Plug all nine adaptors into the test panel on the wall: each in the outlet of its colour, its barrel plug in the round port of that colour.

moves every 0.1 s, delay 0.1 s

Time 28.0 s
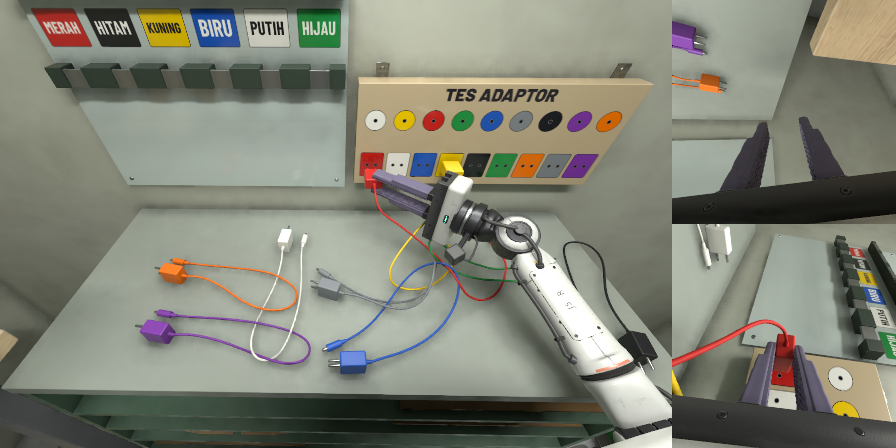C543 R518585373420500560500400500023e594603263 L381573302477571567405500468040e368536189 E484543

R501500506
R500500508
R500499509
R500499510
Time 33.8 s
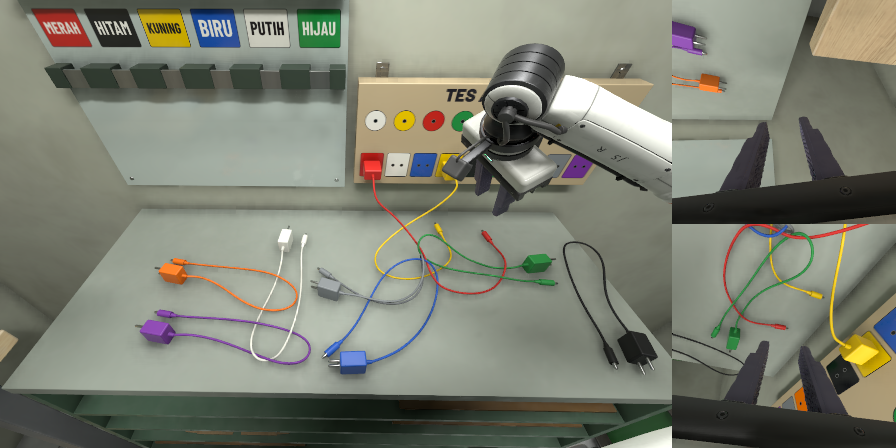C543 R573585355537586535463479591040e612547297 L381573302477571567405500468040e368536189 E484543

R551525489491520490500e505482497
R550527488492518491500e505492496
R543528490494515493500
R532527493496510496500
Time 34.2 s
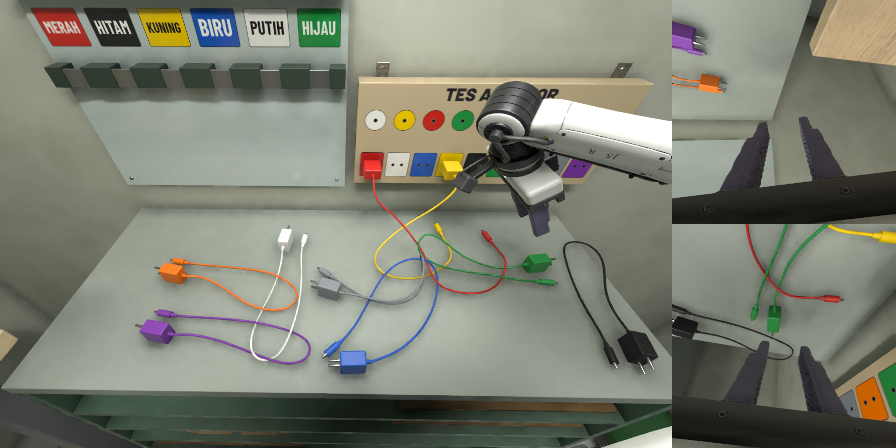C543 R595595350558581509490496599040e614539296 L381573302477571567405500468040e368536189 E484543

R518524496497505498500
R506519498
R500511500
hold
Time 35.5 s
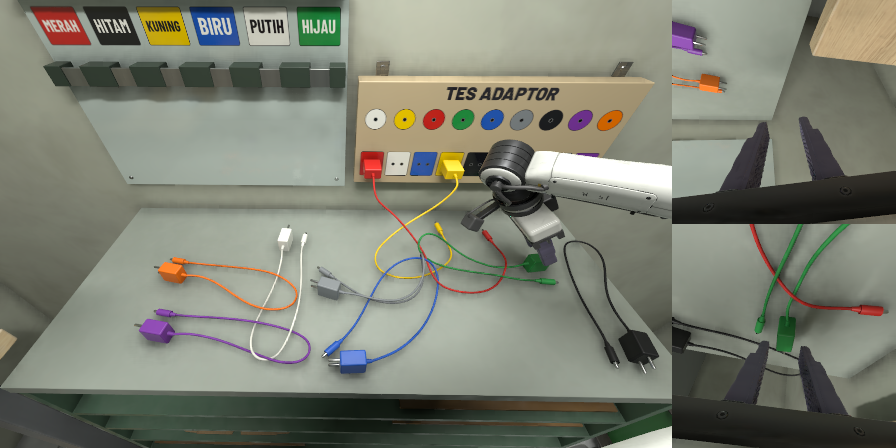C543 R604612348561579507488500599040e616543293 L381573302477571567405500468040e368536189 E484543

R500515500
R500509500
R500504500
hold
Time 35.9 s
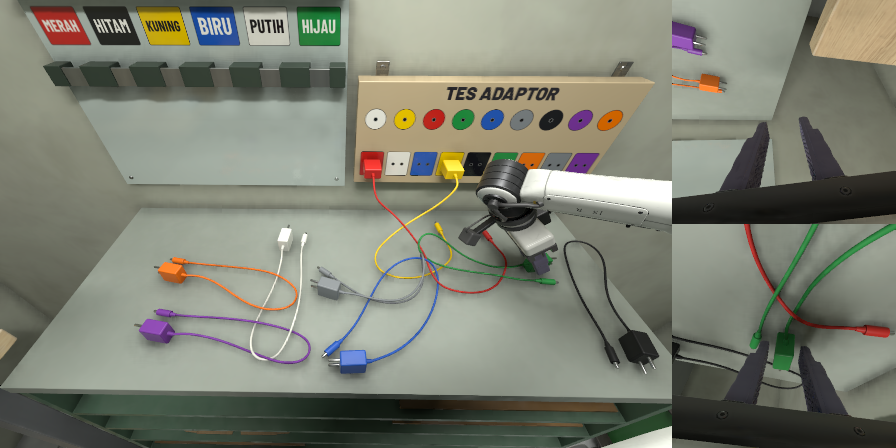C543 R604619348560579509486500599040e616545293 L381573302477571567405500468040e368536189 E484543

hold
R500500500500500500460
hold
hold
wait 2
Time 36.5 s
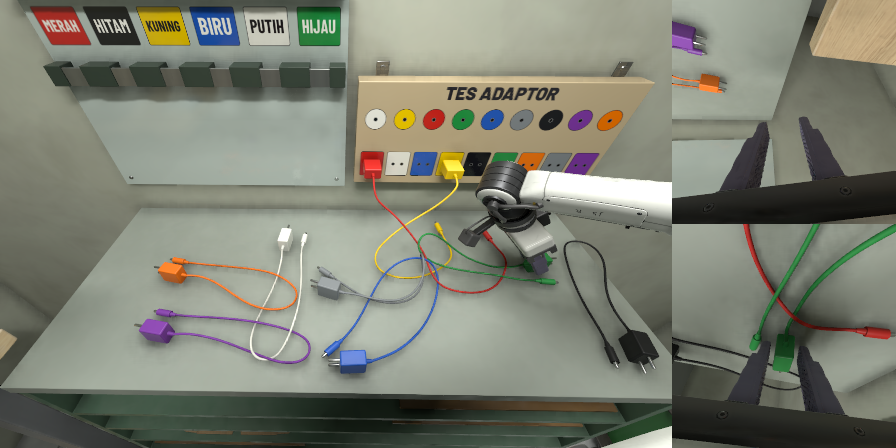C543 R604619348560579509486500599025e616545293 L381573302477571567405500468040e368536189 E484543

hold
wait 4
R499500500
hold
hold
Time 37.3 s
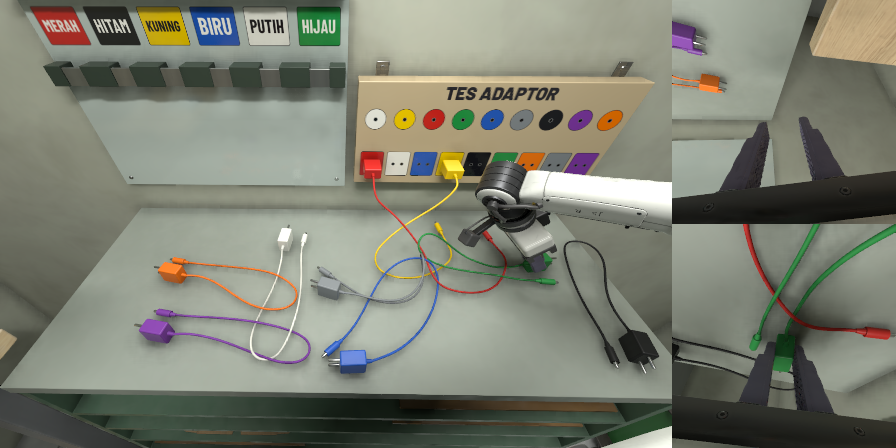C543 R604619348560579509486500599023e616545293 L381573302477571567405500468040e368536189 E484543

hold
hold
R500491498
R500480496501500500500
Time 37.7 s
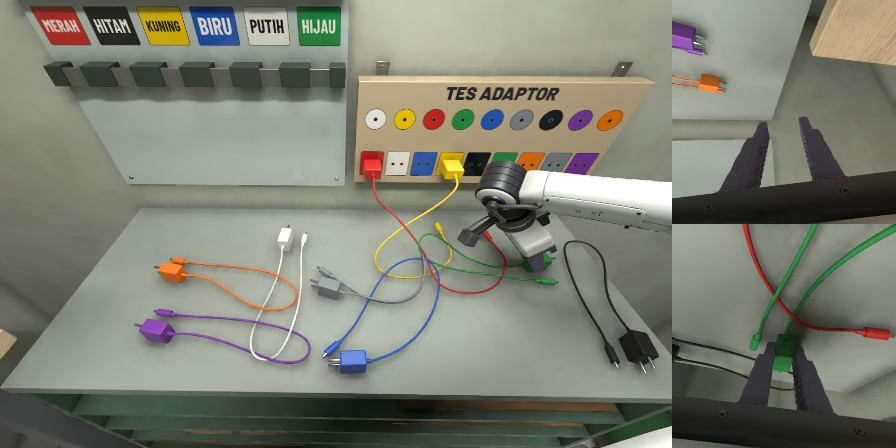C543 R604619348560579509486500599023e616545293 L381573302477571567405500468040e368536189 E484543

R500469496505499502500
R501463497509498506500
R502465499516496510500
R502470503522494513500
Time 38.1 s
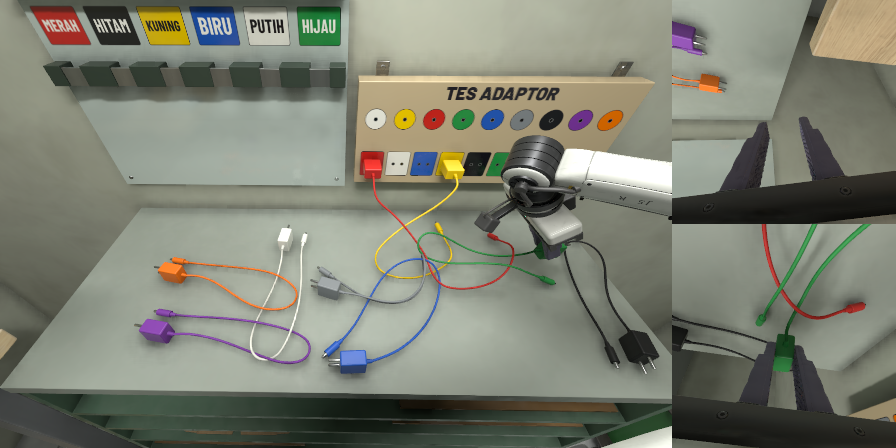C543 R604605346555582519483488598023e622541287 L381573302478571567405500468040e368536189 E484543

R501473506524492514500
R501475506525491513500
R500476507525490512500
R500477507525488512500
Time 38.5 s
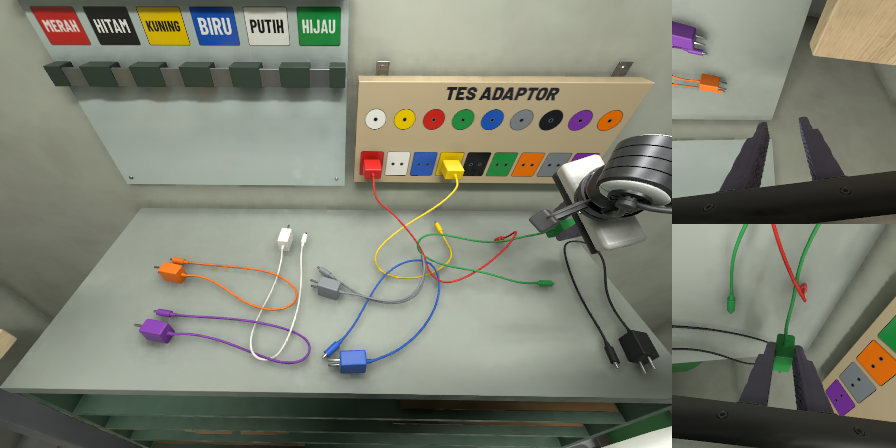C543 R604593349533577555478450584023e634537262 L381573302478571567405500468040e368536189 E484543

R499478507524486512500
R497479507523484511500
R496482508522482511500e496503447
R495485508521480511500e494508460
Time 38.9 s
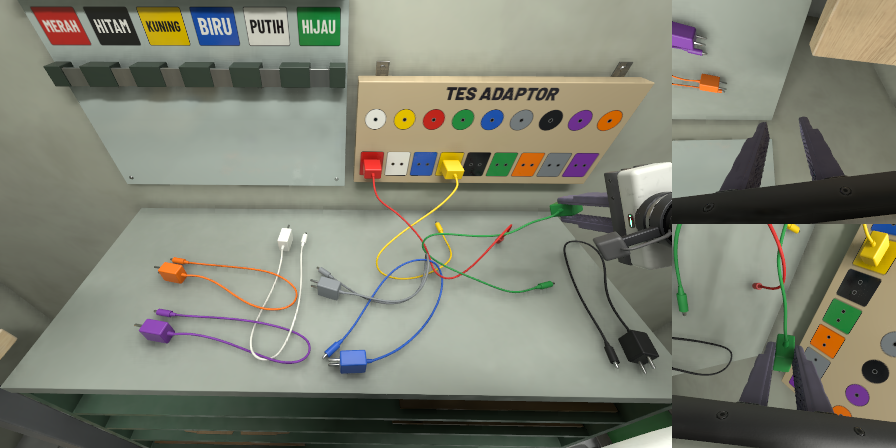C543 R603584352506556583474421555023e637534235 L381573302478571567405500468040e368537189 E484543

R493491508518478511500e496503477
R492495509516477510500
R491496510514477510500
R489500510512476511500
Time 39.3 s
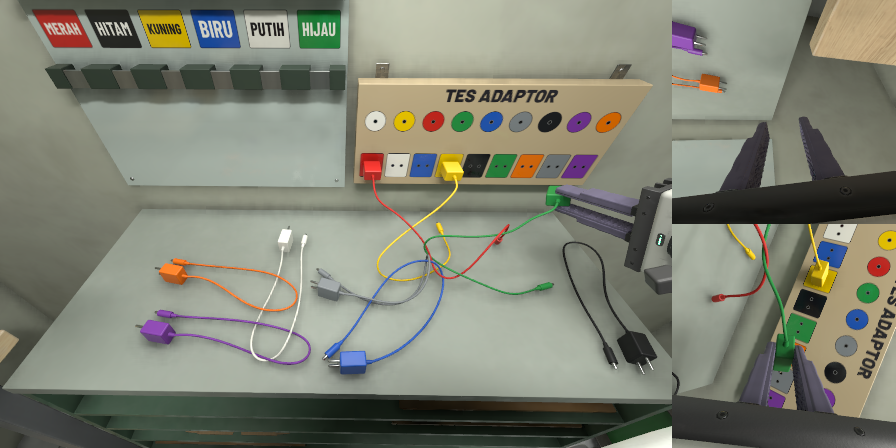C543 R601581356470530590476406524023e635535224 L381574302478571567405500468040e368536188 E484543

R487503510509475513500
R485506510508474513500
R485508510506475514500
R486508512504477514500
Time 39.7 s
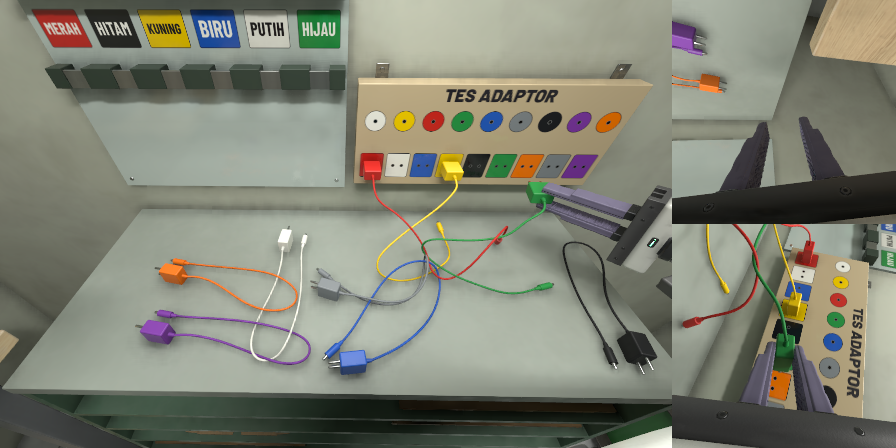C543 R595583360434510574489401504023e637533245 L381573302477571567405500468040e368536188 E484543

R488505520503485509500
R491500528
R494498526500499501500
R497498518500500500500
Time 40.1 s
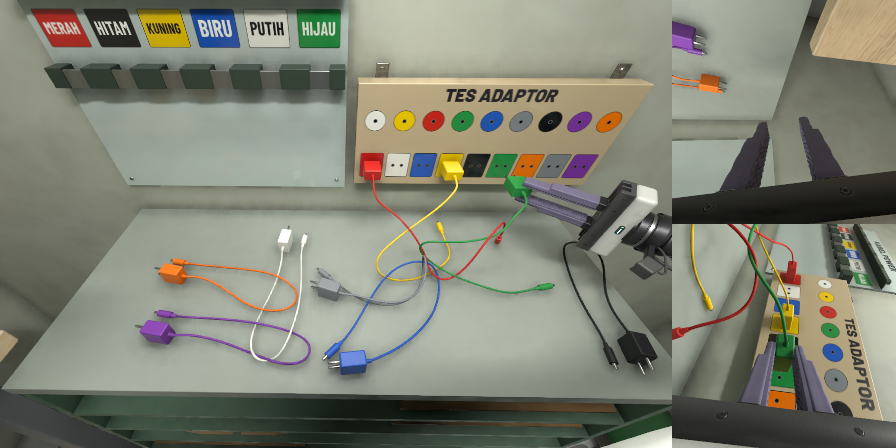C543 R590585369420500560500400500023e632541267 L381573302477571567405500468040e368536188 E484543

R499499510
hold
hold
hold
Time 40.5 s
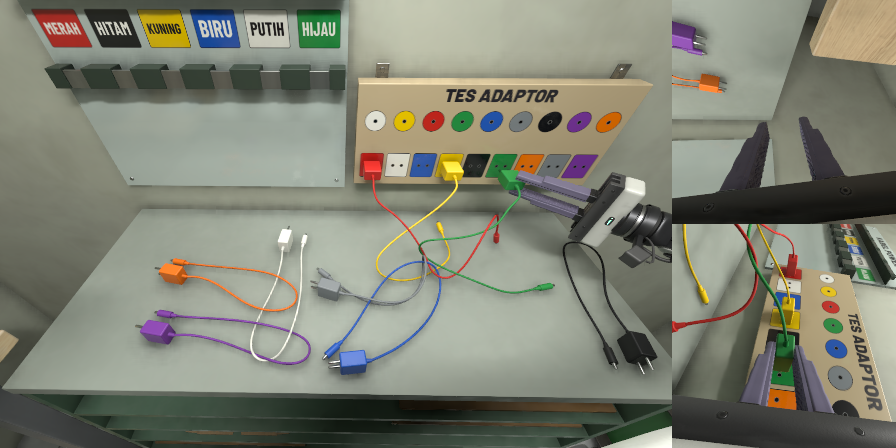C543 R589585373420500560500400500023e630543271 L381573302477571567405500468040e368536188 E484543

R500500502
R500500505500499500500
R500500508
R500500510
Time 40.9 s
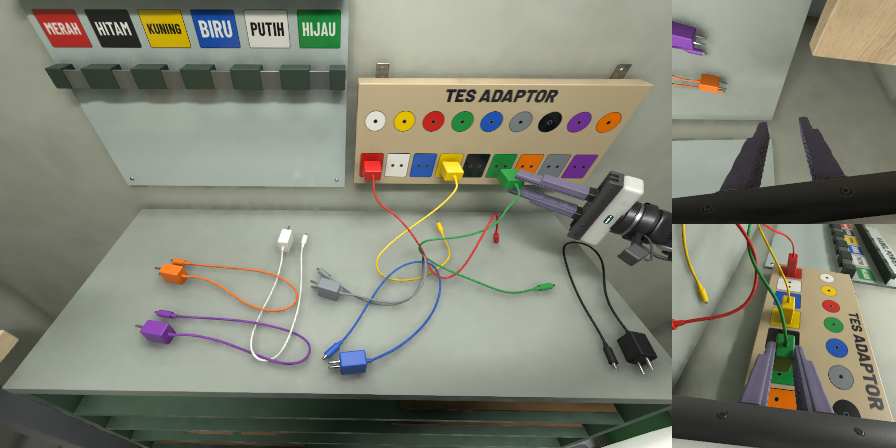C543 R590585374420500560500400500023e630543273 L381573302477571567405500468040e368536188 E484543

R500500510
R500499510
R500500507
hold
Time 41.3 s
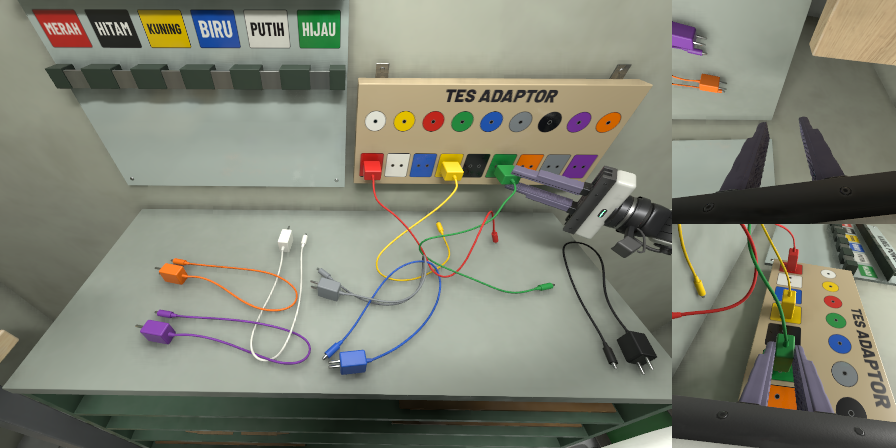C543 R589585378419500559500400500023e628545277 L381573302477571567405500468040e368537189 E484543

hold
R501500505
R501500507
R500500509
R500500511
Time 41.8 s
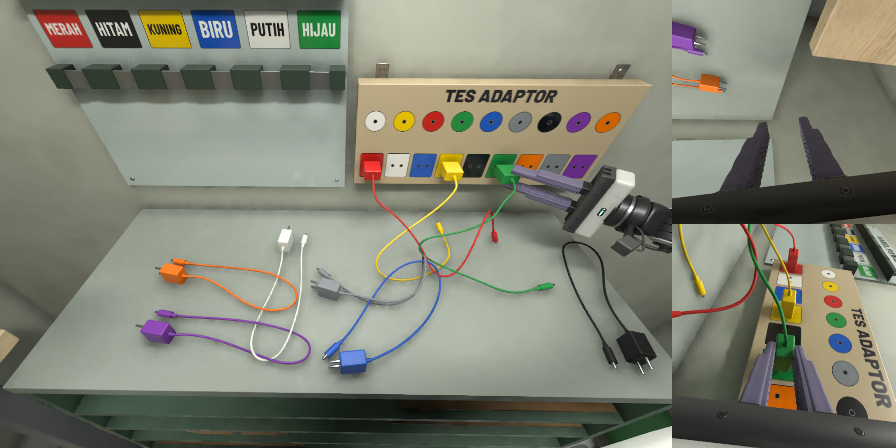C543 R589585379419500559500400500023e627545278 L381573302477571567405500468040e368537189 E484543

R500500510
R501500511
R500500513
R500500515
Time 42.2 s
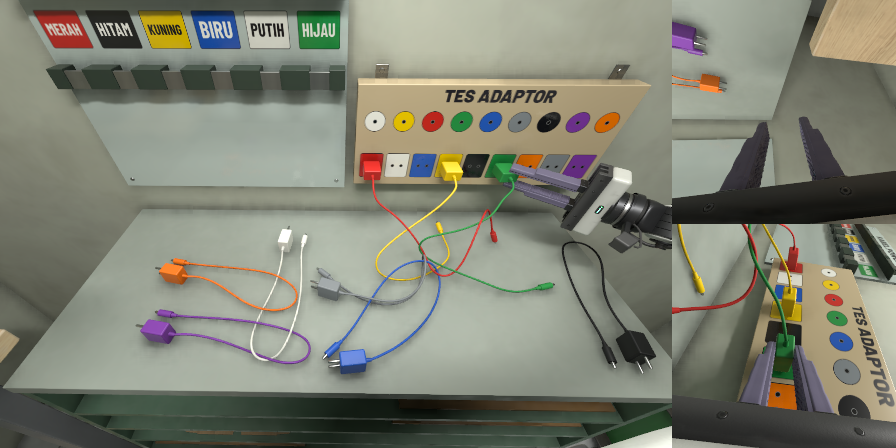C543 R589585380418500558500400500023e626546280 L381573303477571567405500468040e368537189 E484543

R500500517
R500500519
R501500522
R501500524
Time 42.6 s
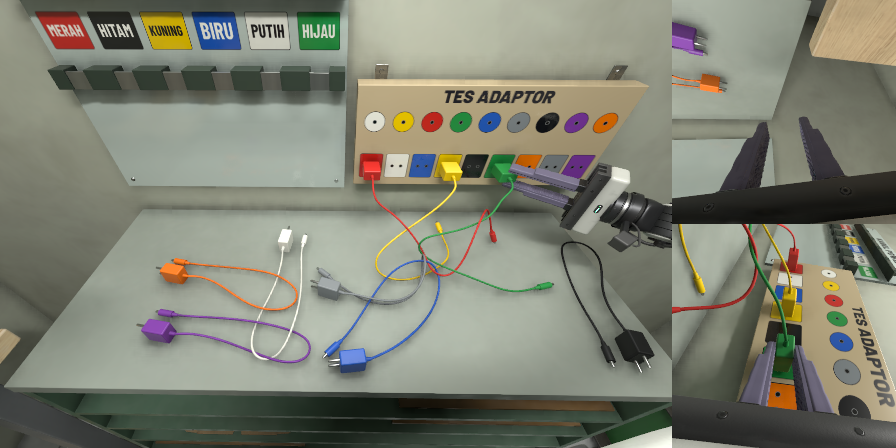C543 R589585381418500557500400500023e625547282 L381573303477571567405500468040e368537190 E484543

R500504504499500500500
hold
hold
R500503505
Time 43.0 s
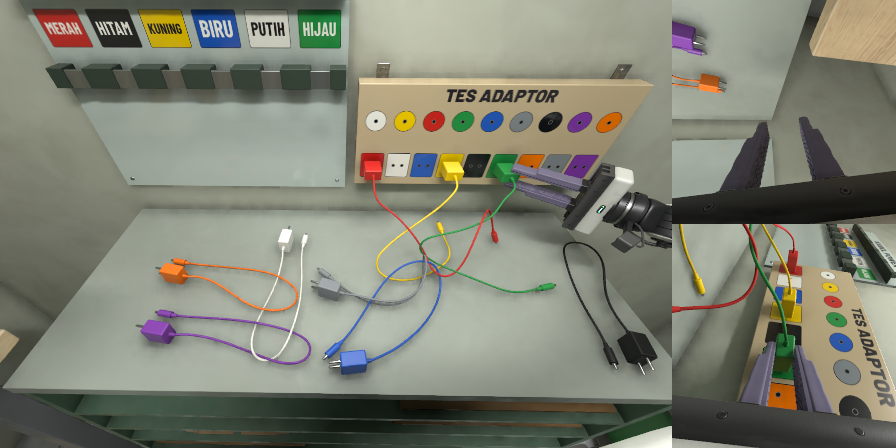C543 R590585380417499556500400499023e625547281 L381573302477571567405500468040e368537189 E484543

L500501502
hold
R500503507
R500503510
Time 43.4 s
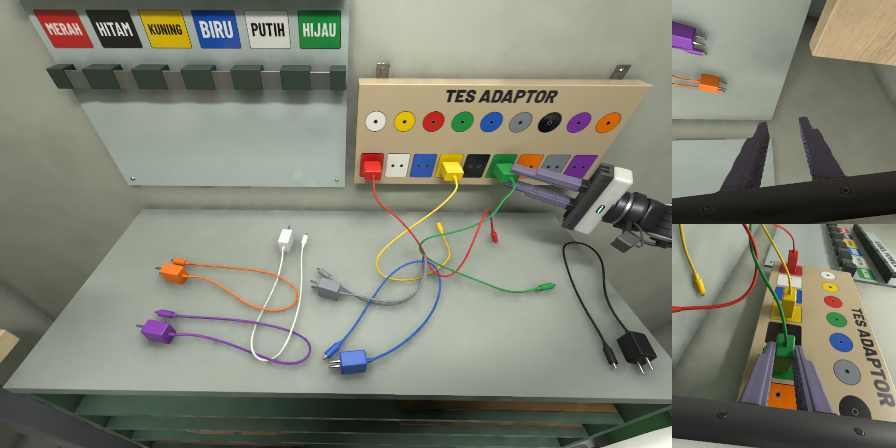C543 R590585380417500556500400500023e625547281 L381573303477571567405500468040e368537189 E484543

R500503511
R500503511499502500500
hold
L500501502
R500503511
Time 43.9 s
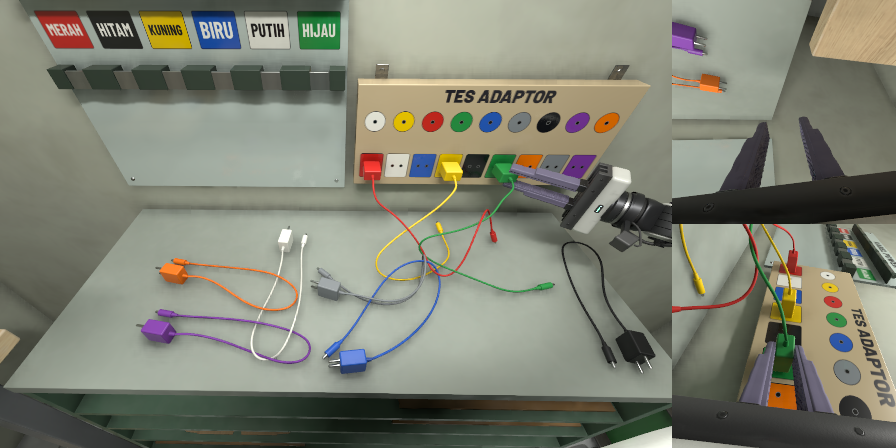C543 R589585380417499556500400499023e624548283 L381573303477571567405500468040e368537189 E484543

R500503513
R500503516
R500503518
R500503521
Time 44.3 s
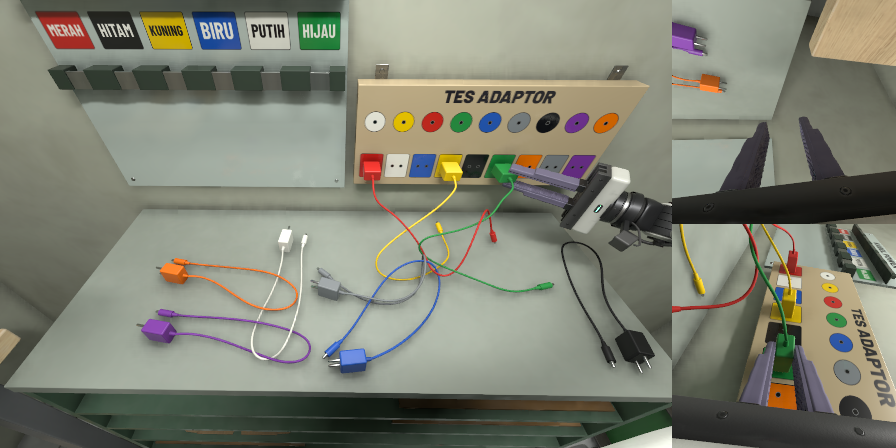C543 R589585381417499555500400499023e624548284 L381573303477571567405500468040e368537190 E484543

R500503523
R500503525
R501503528
R500504504499500500500
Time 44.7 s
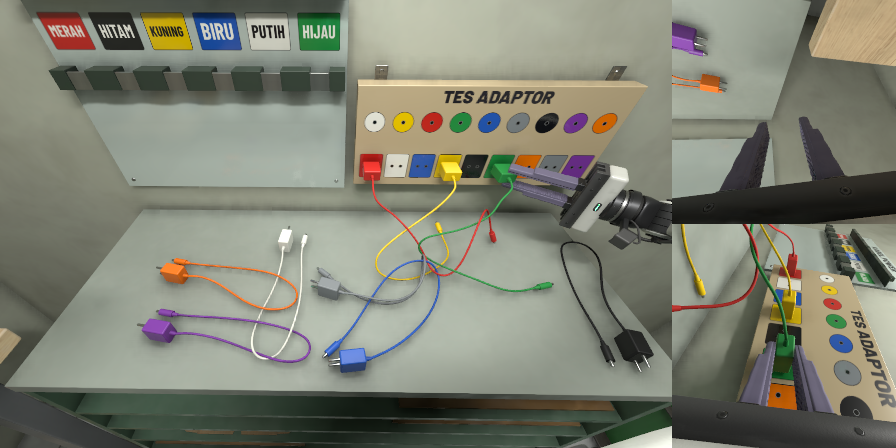C543 R589585382415500553500400500023e622549286 L381573303477571567405500468040e368537190 E484543

hold
hold
R500504500499501500500 L501499500
hold
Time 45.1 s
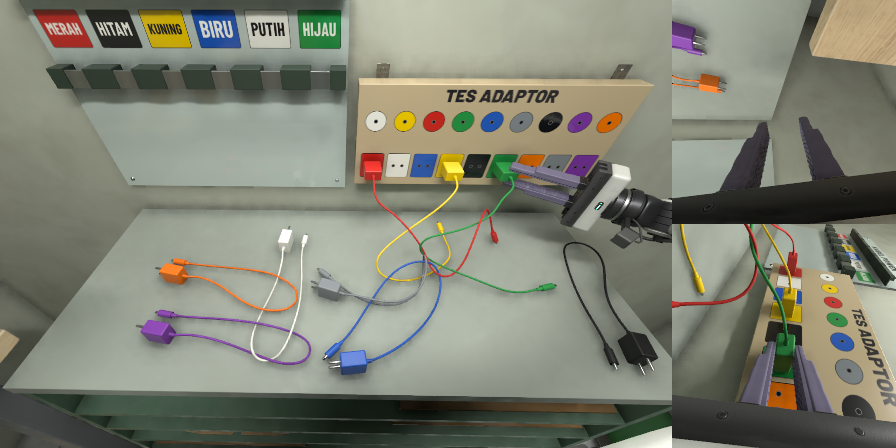C543 R589585381415499553500400499023e622549285 L381574302477571567405500468040e368537189 E484543

R500501501500500500500 B500500500
L500500500
hold
hold
R500501501500500500517
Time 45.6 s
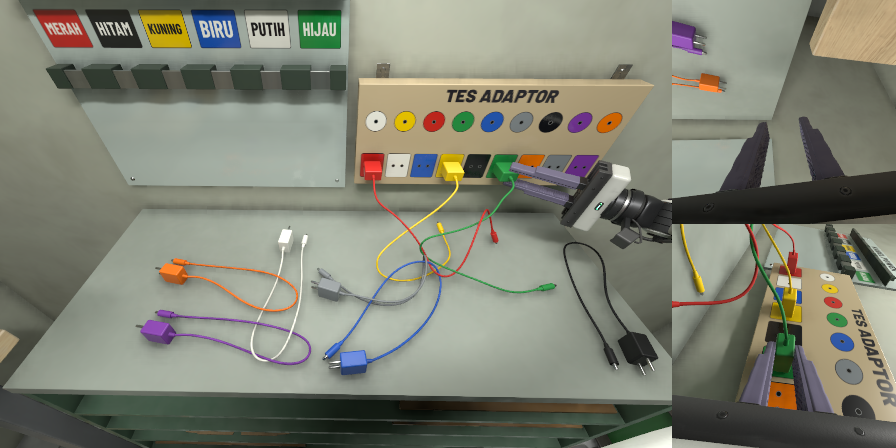C543 R590585381415499553500400499023e622549284 L381574303477571567405500468040e368537189 E484543

hold
hold
hold
hold
R500500499
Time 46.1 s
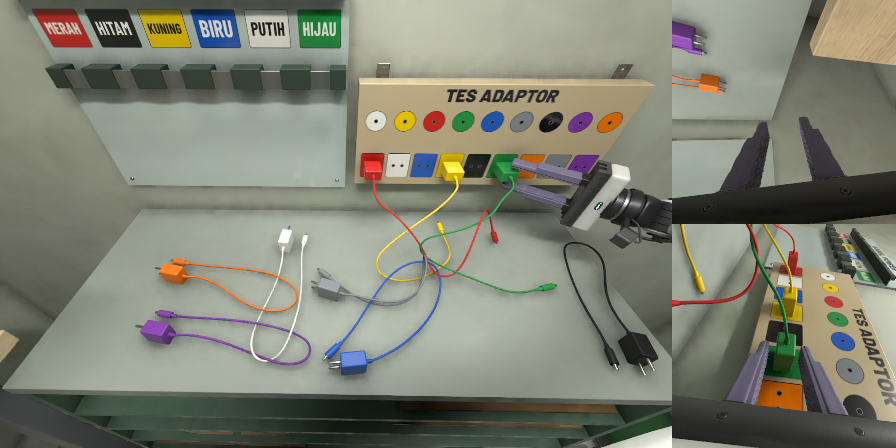C543 R589585381415499553500400499040e622549284 L381574303477571567405500468040e368537189 E484543

hold
hold
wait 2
R509502492499500500500
R519502482
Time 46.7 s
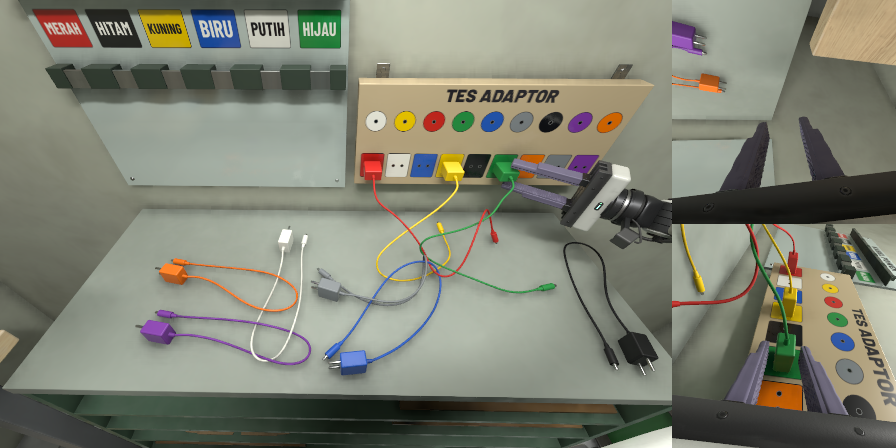C543 R589585381415499553500400499040e622549284 L381574303477571567405500468040e368537189 E484543

R527496470502498498500
R528487461506496496500
R515476455509493495500
R497469452512490493500
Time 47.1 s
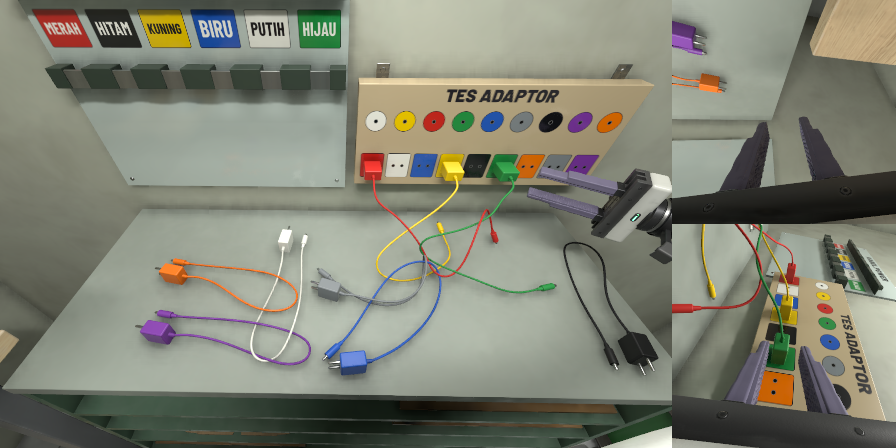C543 R600583369414500551497400496040e627546277 L381574303477571567405500468040e368537189 E484543

R477475455514489492500
R462487459514488492500
R459495467513489492500
R463500475513490493500e502486491 Le499500500
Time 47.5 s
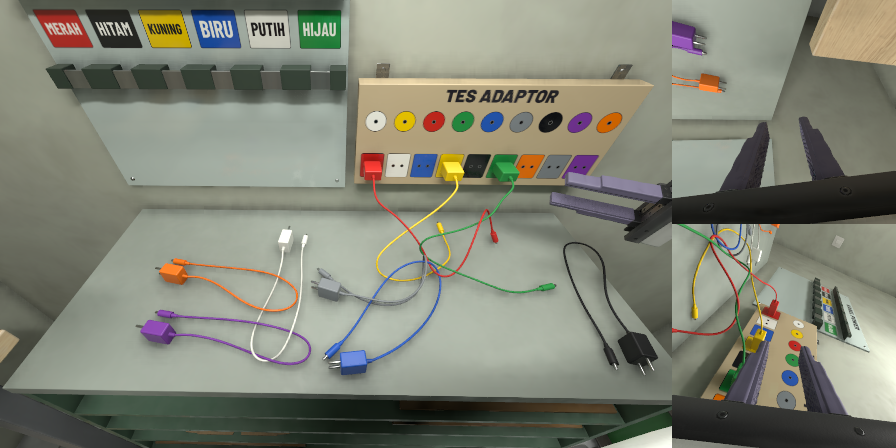C543 R592574349407501538489404476040e634538261 L381574303477571567405500468040e368537189 E484543

R466502478512490493500e499484500
R463506476513489492500e498482503
R463505476514489492500e497480505
R463507475514489492500e496480507
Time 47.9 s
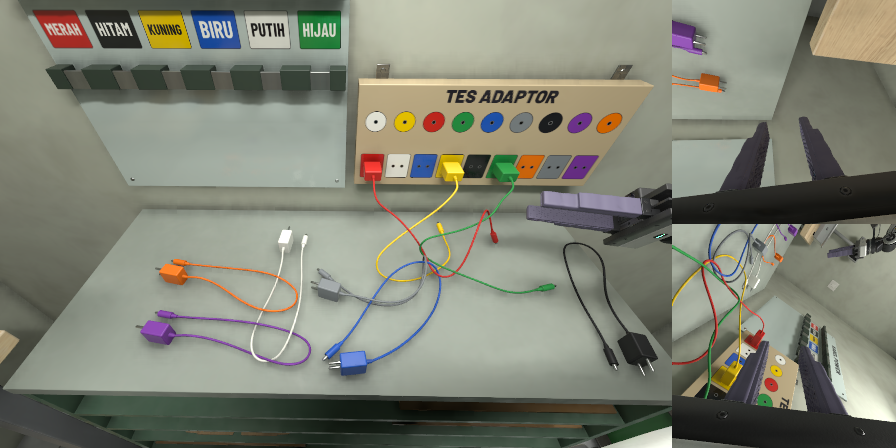C543 R577574338403506524483412455040e635531258 L381574303477571567405500468040e368537189 E484543

R461509475515488491500e494477510
R460510474517487490500e492475512
R459512472518486489500e489474516
R459513472519485488500e487473517
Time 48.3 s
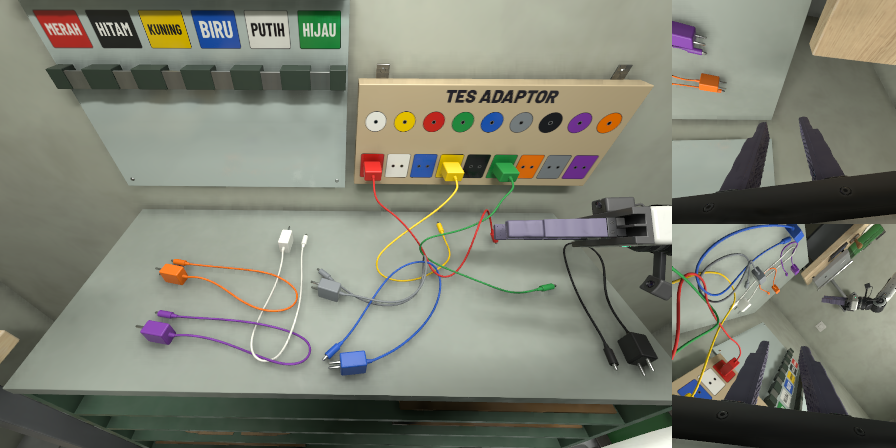C543 R560578327402515509483428433040e632521262 L381574303477571567405500468040e368537189 E484543

R460515473519485488500e485474518
R461516474519485488500e483475519
R461517475519485488500e481476519
R460517476520485488500e480478520
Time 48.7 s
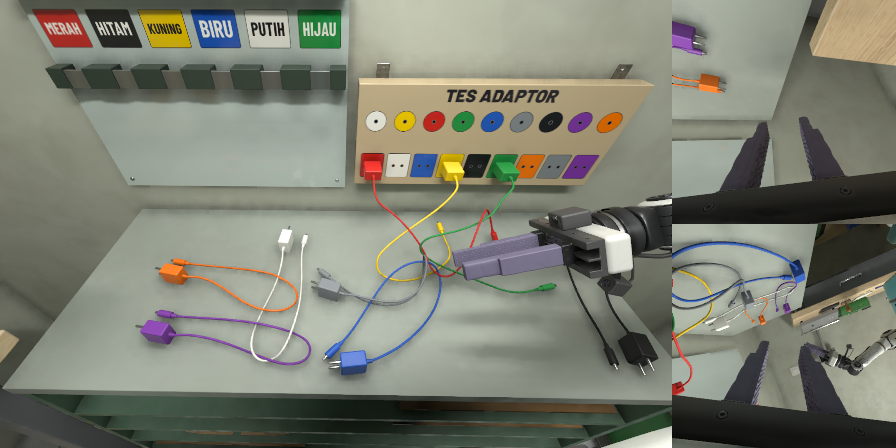C543 R542584315405532494490453412040e625510270 L381574303477571567405500468040e368537189 E484543

R460517477520486488500e476478522
R459518479519486489500e471478526
R457520479517487490500e466482530
R457521480515489490500e465488531
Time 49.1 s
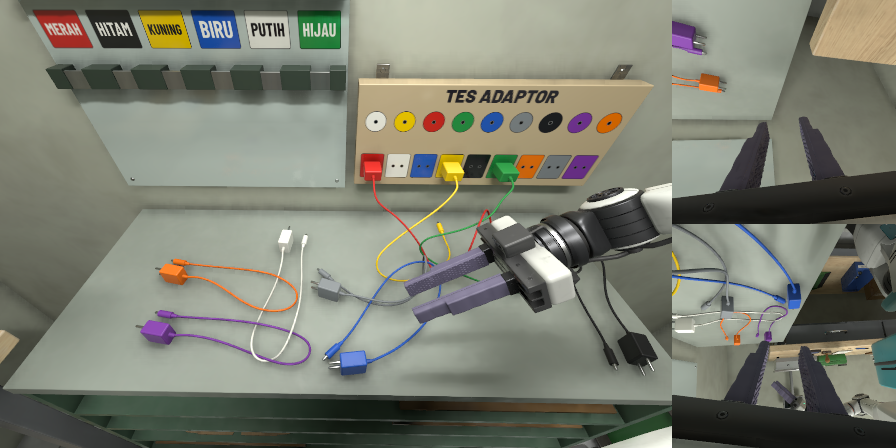C543 R523592304415550485506482402040e615500280 L381574303477571567405500468040e368537189 E484543

R463523483512492492500e474502529
R473524487508495495500e487516525
R486523495504498498500e497522519
R496518501e502519511
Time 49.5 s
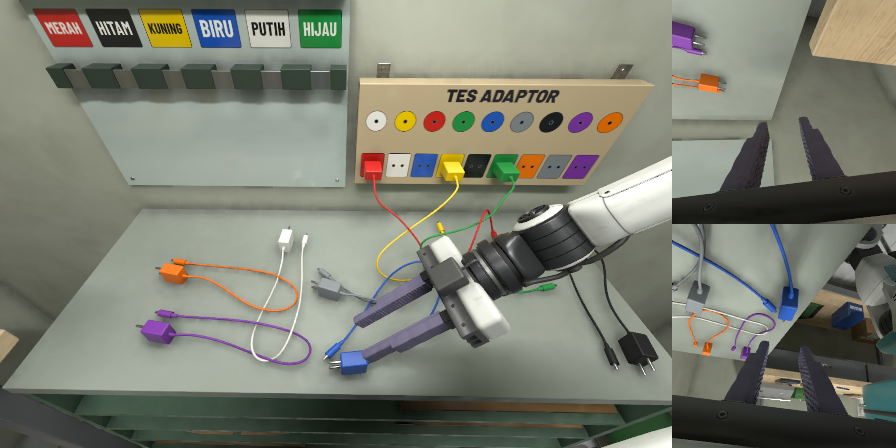C543 R507602295423562484519498402040e603501293 L381574303477571567405500468040e368537189 E484543

R501510502e503511504
R501503502e502503500
hold
hold
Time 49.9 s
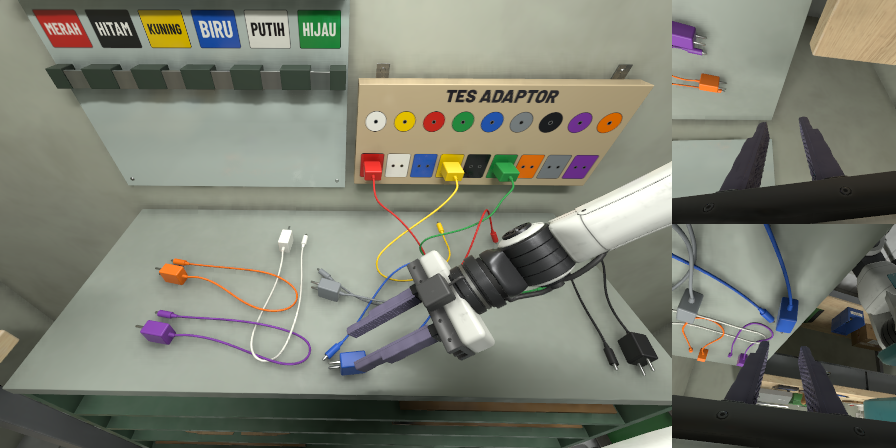C543 R506607295424563484520500402040e603506296 L381574303477571567405500468040e368537189 E484543

hold
hold
R500500501
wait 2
R502504500500502500500
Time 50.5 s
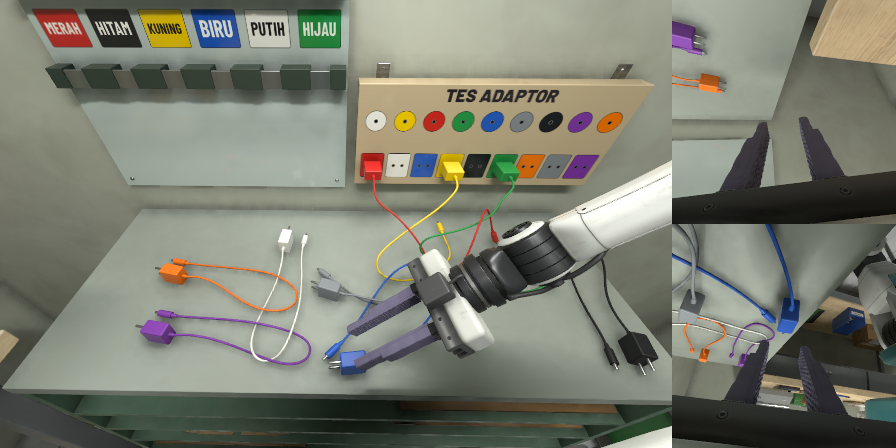C543 R506607296424563485519499402040e603506296 L381573303477571567405500468040e368537189 E484543

R503510499500503500500
R503517500501504500500e510520502
R502521501501505500500e512526502
R501521501500504500500
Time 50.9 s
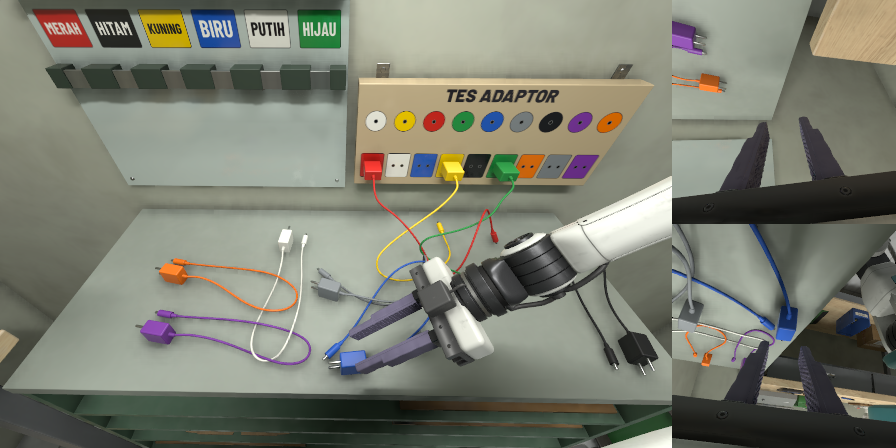C543 R507611296423563488515500401040e606511296 L381573303477571567405500468040e368537189 E484543

R501517500
R501512500
R500507500
R500503500
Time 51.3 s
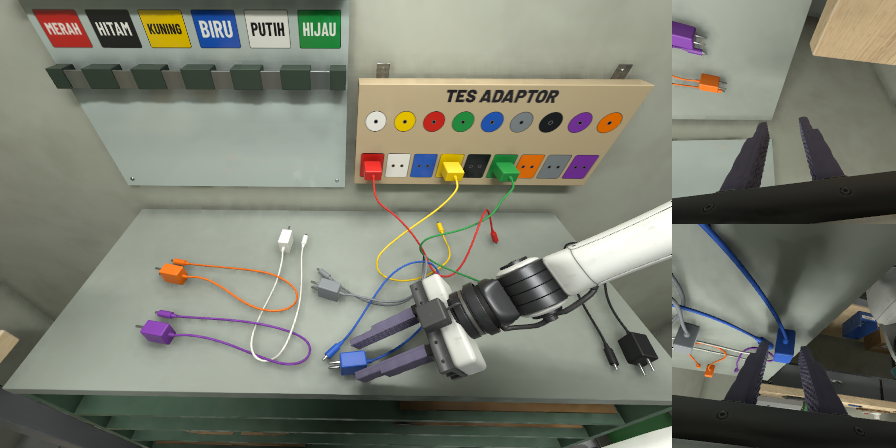C543 R508619296423563491512500401040e609520297 L381574303477571567405500468040e368537189 E484543

R500501500
hold
hold
R500500500500500500460
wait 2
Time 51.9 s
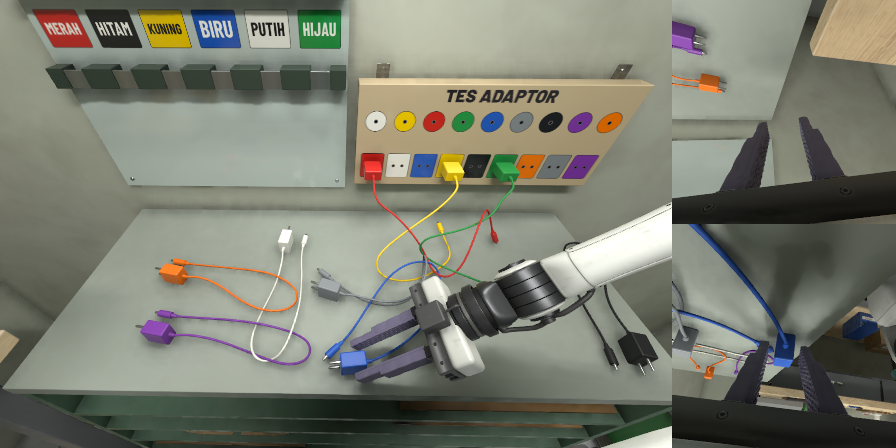C543 R507620296423563491512500401040e609521298 L381574303477571567405500468040e368537189 E484543

hold
hold
hold
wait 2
R500489500
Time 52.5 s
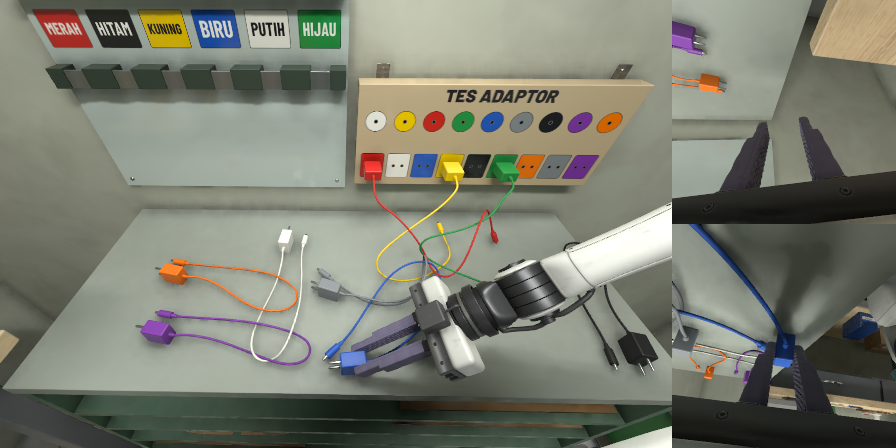C543 R507620296423563491512500401023e609521298 L381574303477571567405500468040e368537189 E484543

R500476500500501500500
R503461503497503502500
R507451506493506506500
R511451510489511511500
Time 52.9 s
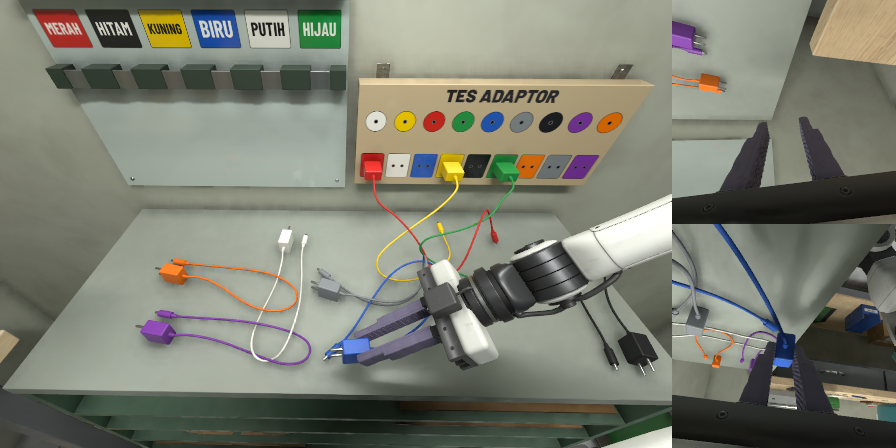C543 R509607297421561492508497400023e609511294 L381574303477571567405500468040e368537189 E484543

R514456514485515514500
R517463518482517516500
R518468520482518517500
R518472521482518517500e514503481
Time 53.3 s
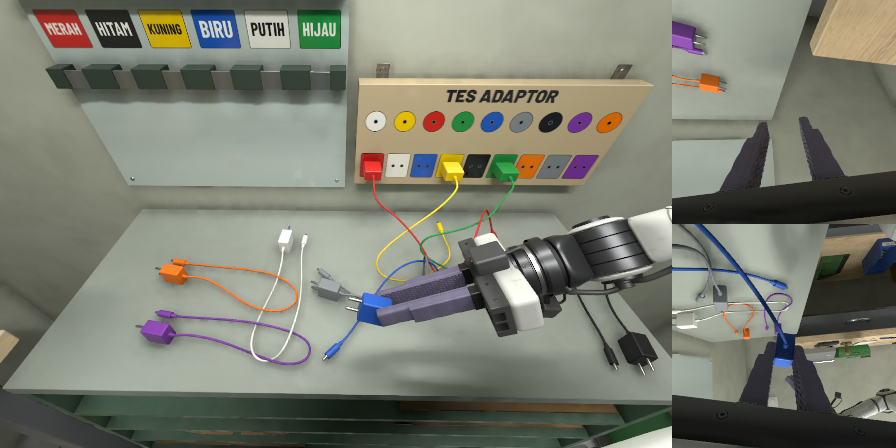C543 R515589304409542500488474404023e615502281 L381574303478571567405500468040e368537189 E484543

R519475521482518517500e510502485
R522478523482518516500
R523479525482518516500
R524481527482518517500
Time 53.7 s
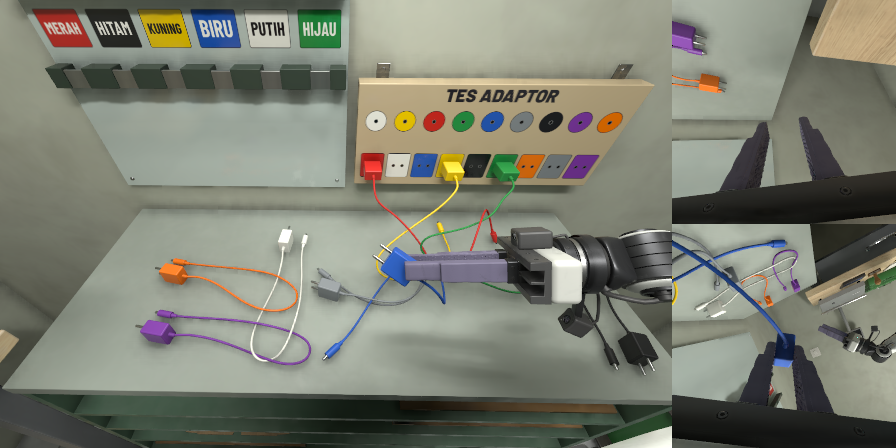C543 R524578313404521517474444421023e620502273 L381574303478571567405500468040e368537189 E484543

R526484529483518517500
R527489532483518516500
R526493535483518516500e505509499
R524499539483518516500
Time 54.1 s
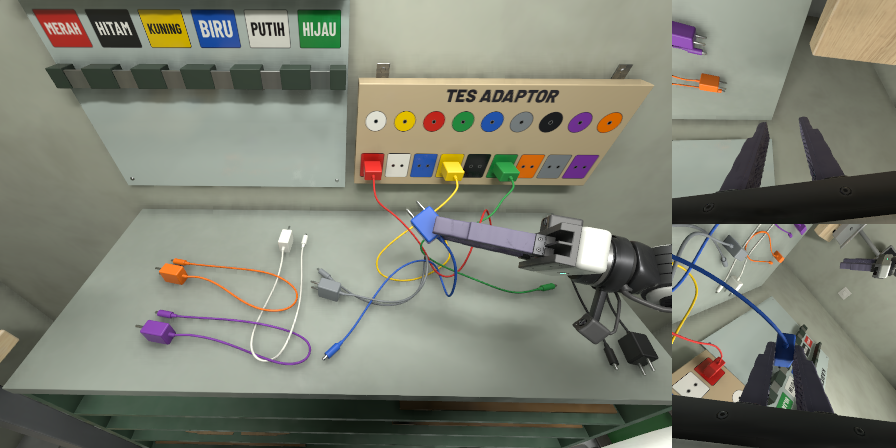C543 R536572327408505540473419448023e623504269 L381573303478571567405500468040e368537189 E484543

R522506542483517515500
R518513544483517515500
R514520544483517515500
R511524545484517514500
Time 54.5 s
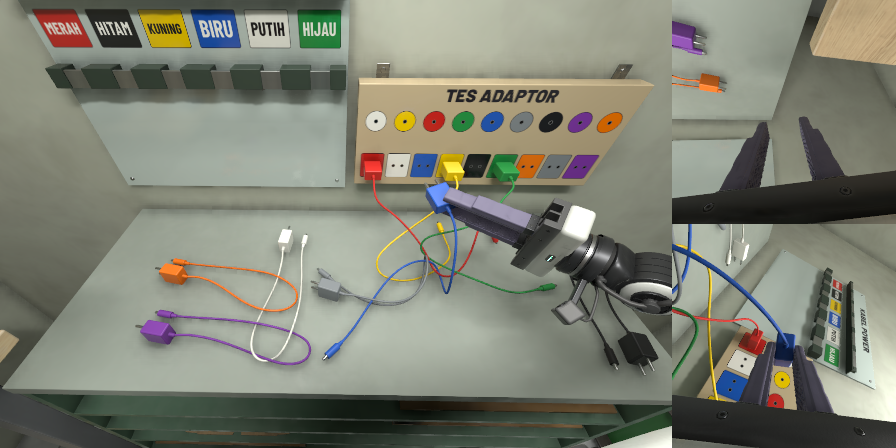C543 R544575346421498562484404477023e627515270 L381574303478571567405500468040e368537189 E484543

R510523546485515513500
R507518543489511509500
R503512539493507505500
R500505530497504502500
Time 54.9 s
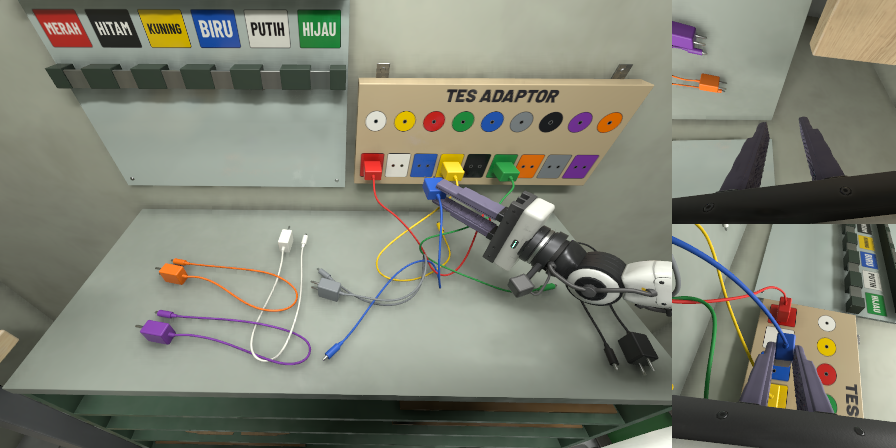C543 R548584365435499576499400498023e632540267 L381574303477571567405500468040e368537189 E484543

R498501521
R498500511
hold
hold
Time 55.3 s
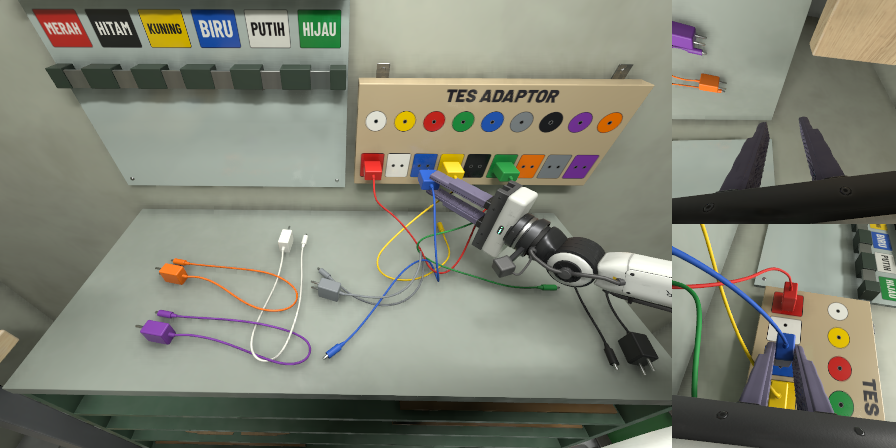C543 R547585373437500578500400500023e631554266 L381574303477571567405500468040e368537189 E484543

hold
hold
R500499502500500500500
R500499505
R500499508
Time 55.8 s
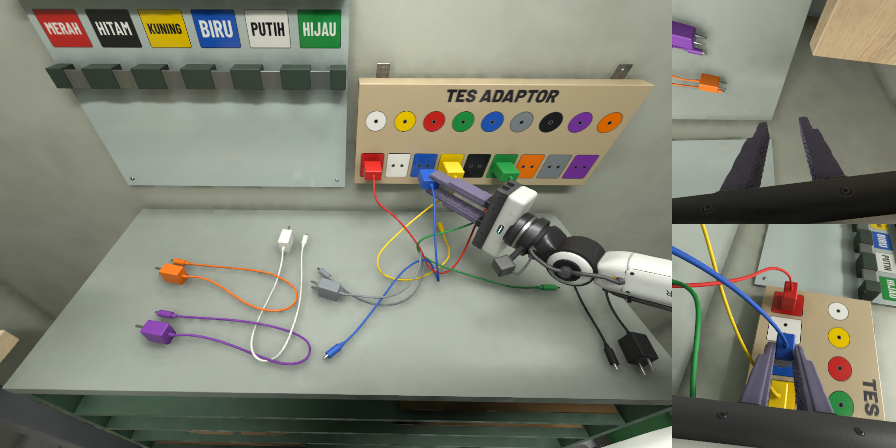C543 R547585373437500578500400500023e631554266 L381574303477571567405500468040e368537189 E484543

R500499510
R500500511
R501500510
R500499506
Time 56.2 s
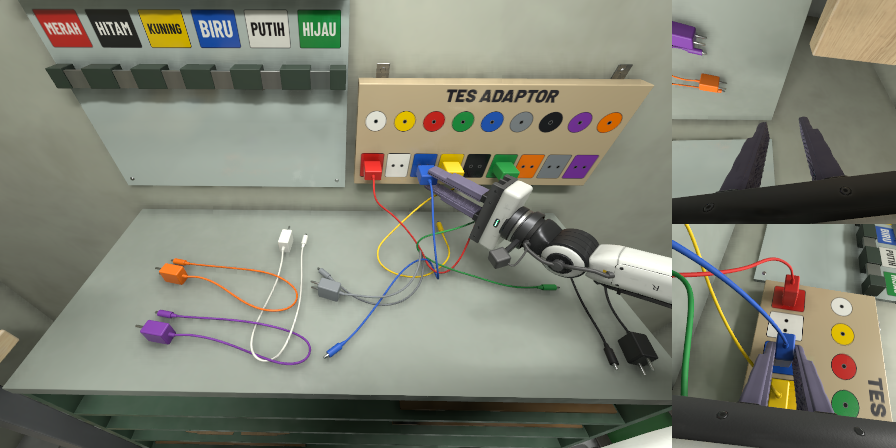C543 R547585377437500578500400500023e629557267 L381574303477571567405500468040e368537189 E484543

R500499504
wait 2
R500499505
R500499507
R500499509
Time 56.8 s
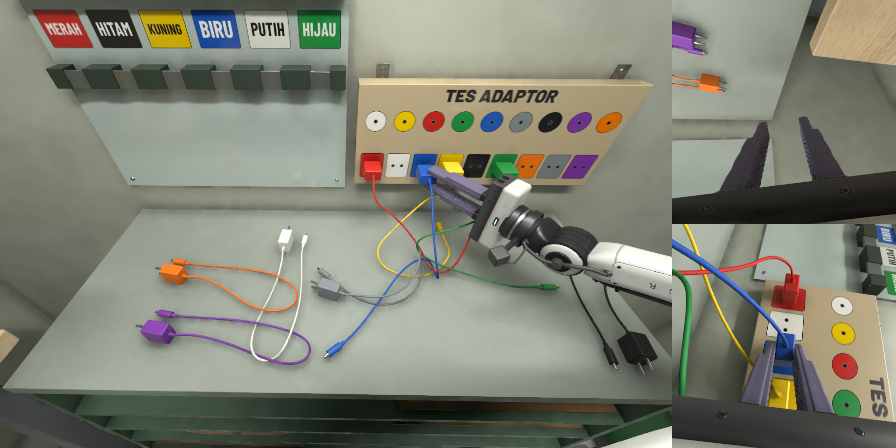C543 R547585378437500577500400500023e629558268 L381573303477571567405500468040e368537189 E484543

R500499511
R500499512
R500499511
R500499513
